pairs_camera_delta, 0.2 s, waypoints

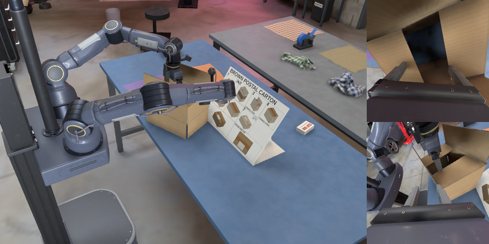R 26 -111 1467, -62 5 78, 78 -4 62, 45. L -52 -161 1657, -3 80 59, 50 53 -69, 110. Base. Camera 1083, 1 -79 -61

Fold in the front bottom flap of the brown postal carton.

R: position x=+4 y=-9 z=+8 rotation rx=+4.5 ry=-3.1 rz=-5.5 | L: position x=+0 y=+1 z=+1 rotation rx=-0.1 ry=+0.0 rz=-0.1 grip=-1 | base forward=+0 left=+0 turn_left=+0.0
